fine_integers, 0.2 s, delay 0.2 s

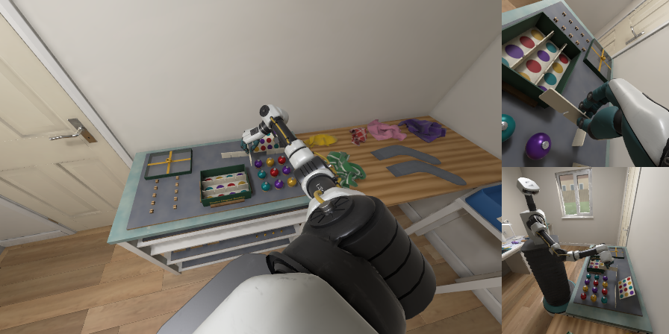R 517 -466 131, 18 -2 -98, 54 84 8, 0, tips 15 42 124, 24 54 125, 6 54 125, -10 42 56, -22 42 51. Base. Head -42 49. Camera 50 -58 717, 49 -44 -75, -67 -74 0
51698,-46641,13070,8386,28382,468,0,1522,4172,12398,2409,5410,12513,589,5431,12496,-1004,4191,5627,-2177,4168,5125,0,0,0,-7321,8513

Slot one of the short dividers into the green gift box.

51589,-38351,13153,7901,28496,494,0,1728,5698,11785,2206,4693,12241,547,4736,12160,-1010,4253,5564,-2139,4168,5122,30,-3,0,-7320,8511
